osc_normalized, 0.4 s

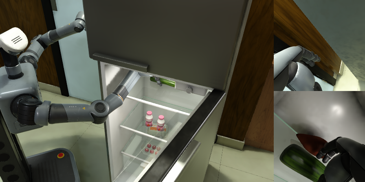R 830 -37 809, 40 5 -92, 78 52 36, 60, tips 17 9 124, 27 85 125, 6 86 125, -16 86 121. L 560 334 915, 0 0 -100, -100 0 0, 96, tips 17 13 122, 29 -106 124, 6 -107 125, -18 -107 121. Camera 201 -1128 1600, 31 76 -58, 92 -38 0

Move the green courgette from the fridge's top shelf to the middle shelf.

[0.000, 0.001, 0.000, 0.000, 0.000, 0.000, -0.04, -0.001, 0.029, 0.000, 0.000, -0.040, 0.000, 0.000, -0.041, 0.000, 0.004, -0.040, 0.000, 0.000, 0.001, 0.000, 0.000, 0.000, 0.000, -1.00, 0.000, 0.000, 0.000, 0.000, 0.000, 0.000, 0.000, 0.000, 0.000, 0.000, 0.000, 0.000]
